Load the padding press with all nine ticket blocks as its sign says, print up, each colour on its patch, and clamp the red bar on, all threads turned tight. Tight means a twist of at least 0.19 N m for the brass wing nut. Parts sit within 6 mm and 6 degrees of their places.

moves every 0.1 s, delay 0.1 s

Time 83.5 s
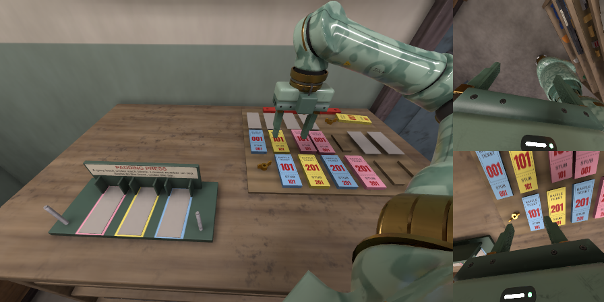C541 R547564341499600500600501498062e610535316 L394582206500600500580500561110e400549137 E463541

R540501500e518516478 Le499500500
R528501499e514502482 Le499500500
R522500498500500498500e510499484
R521500498e509501485
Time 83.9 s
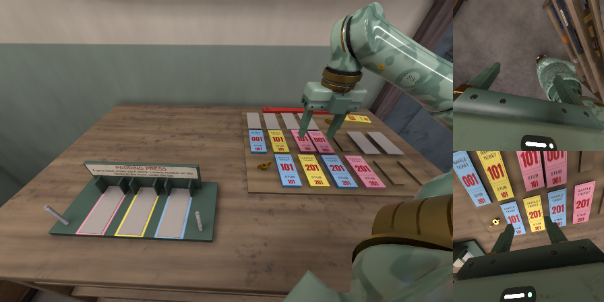C541 R561564341499600500600501498062e618539307 L394582206500600500580500561110e400549137 E463541

R522499498e510499484 Le500499499
R531500494e514498474
R542501490e519499462
R550502486e520497453
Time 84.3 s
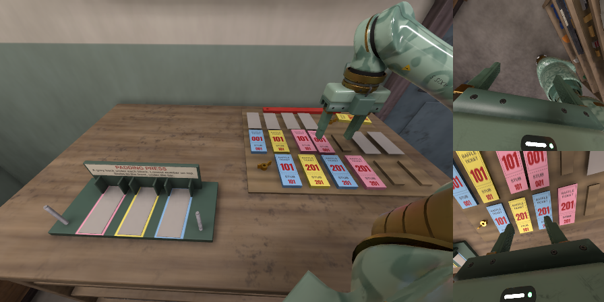C541 R574564339499600500600501498062e624539295 L395582205500600500580500561110e400549136 E463541

R551506484e517498451
R546516485e512503455
R539526488e507508462
R527529492500499499500e504508471
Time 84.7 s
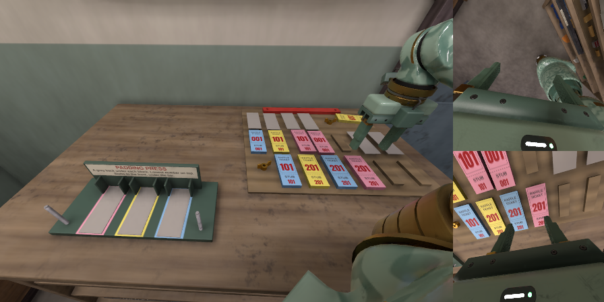C541 R594571334499600500600501498062e630541276 L394582206500600500580500561110e400549137 E463541

R513527496e501508485
R504517498e500505494
R501506499500500500500
hold
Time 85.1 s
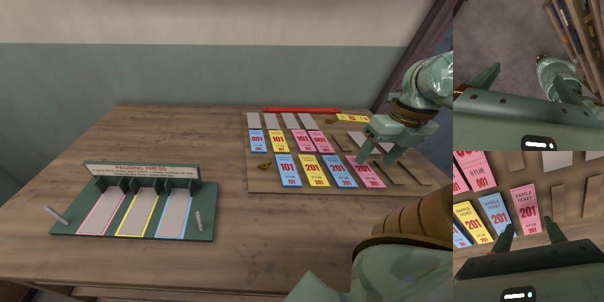C541 R598579333500600500600500499062e631543271 L394582206500600500580500561110e400549137 E463541

R500500500
hold
R500506500
R500516500
R501521500
